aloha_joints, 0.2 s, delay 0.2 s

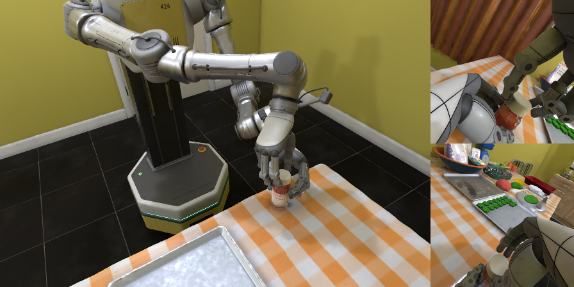R joints 88 3 -55 30 -148 96 -67, 788 42 107, 20 8 -98, 35 -94 0, 42, tips 14 21 134, 26 80 135, 7 80 136, -11 44 71. L joints 28 9 -24 86 -4 -36 100, 787 48 53, 50 -78 -38, -84 -54 -1, 35, tips 14 -25 134, 25 -76 135, 7 -77 135, -11 -74 131. Torso joints 612. Camera 1152 -303 598, -71 34 -62, 48 87 -7
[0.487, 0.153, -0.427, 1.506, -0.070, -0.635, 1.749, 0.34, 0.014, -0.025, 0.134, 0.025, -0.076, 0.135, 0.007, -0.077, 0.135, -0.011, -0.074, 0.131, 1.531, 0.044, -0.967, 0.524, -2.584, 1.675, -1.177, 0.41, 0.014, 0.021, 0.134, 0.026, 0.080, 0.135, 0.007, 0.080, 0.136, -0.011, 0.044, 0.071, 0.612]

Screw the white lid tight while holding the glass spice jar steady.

[0.486, 0.153, -0.426, 1.501, -0.069, -0.634, 1.751, 0.20, 0.013, -0.065, 0.118, 0.022, -0.052, 0.127, 0.006, -0.063, 0.130, -0.010, -0.068, 0.130, 1.448, 0.335, -1.125, 0.974, -2.350, 1.363, -1.585, 0.41, 0.014, 0.021, 0.134, 0.025, 0.080, 0.135, 0.007, 0.080, 0.136, -0.011, 0.044, 0.070, 0.610]
